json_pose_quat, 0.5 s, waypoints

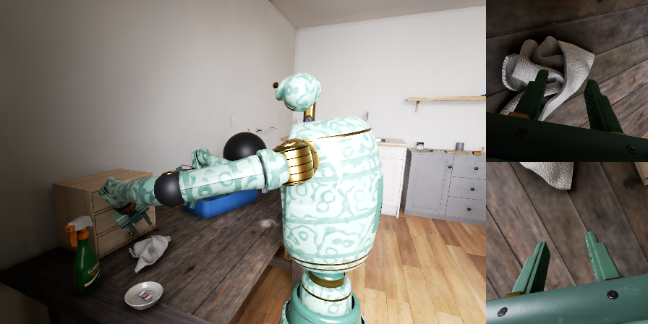R 583 27 135, 13 34 -93, 96 -28 3, 43. L 639 237 107, 7 -55 -83, -40 -78 48, 44. Base. Camera -95 922 539, 42 -89 -19, -91 -42 0
{"right": {"position": [0.583, 0.027, 0.135], "rotation": [0.098, -0.783, -0.594, -0.156], "gripper": 0.043}, "left": {"position": [0.639, 0.237, 0.107], "rotation": [0.276, 0.938, -0.187, 0.091], "gripper": 0.044}, "base": [0.000, 0.000, 0.000]}

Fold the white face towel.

{"right": {"position": [0.584, 0.028, 0.136], "rotation": [0.097, -0.785, -0.592, -0.153]}, "left": {"position": [0.641, 0.233, 0.099], "rotation": [0.297, 0.945, -0.109, 0.079], "gripper": 0.040}}
